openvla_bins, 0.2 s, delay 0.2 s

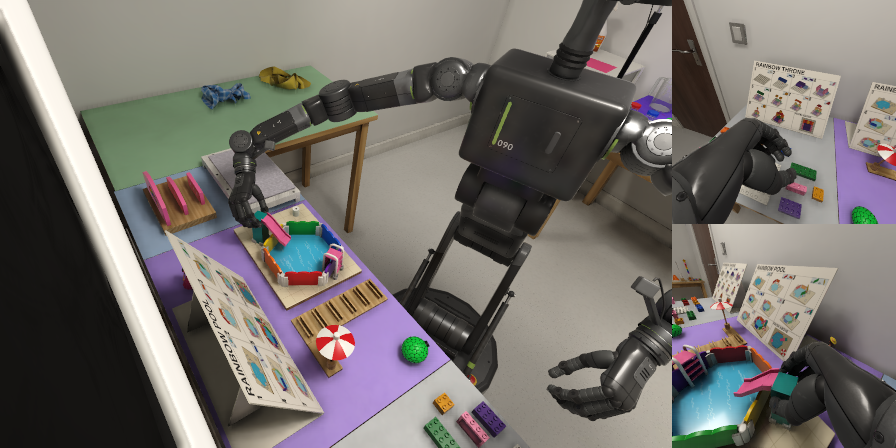R -211 -12 1108, 42 84 33, -39 50 -78, 29, tips 16 23 124, 21 68 125, 4 67 125, -12 65 121, -27 64 109. L 371 265 659, -66 35 67, 36 -63 69, 18, tips 15 -30 125, 21 -63 125, 4 -63 126, -12 -63 122, -27 -65 109. Base. Camera 884, 8 -71 -70

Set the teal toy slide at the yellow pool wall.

128 128 128 128 128 128 76 129 111 133 128 137 130 128 132 129 128 132 129 128 128 128 128 128 128 128 128 128 46 128 128 128 128 128 128 128 128 128 128 128 128 128 128 128 128 128 128
